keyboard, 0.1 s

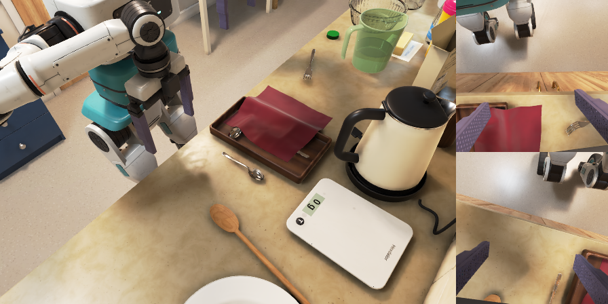R -160 546 533, 0 100 0, 55 0 84, 128. L 7 445 864, 0 100 0, 55 0 84, 128. Base. Camera 672, -4 77 64, 100 5 0

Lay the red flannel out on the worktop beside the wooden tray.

-
